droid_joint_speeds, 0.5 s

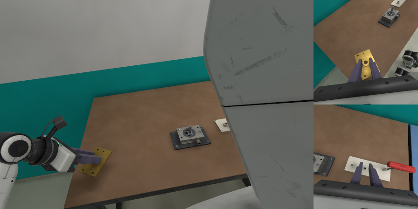R joints 62 66 -53 113 -116 82 41, 535 -334 94, 50 1 -86, 1 -100 0, 24. L joints 26 58 -3 114 83 -93 162, 469 305 107, 36 -41 -84, -75 -67 0, 27. Torso joints 255. Base. Camera 76 136 586, 78 -15 -61, -24 -97 -8

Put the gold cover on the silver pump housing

[0.00, 0.00, 0.00, 0.00, 0.00, 0.00, 0.00, 0.81, 0.61, -0.37, -0.49, -0.14, 0.01, -0.22, -0.07, 1.00, 0.000, 0.000, 0.000, 0.000]
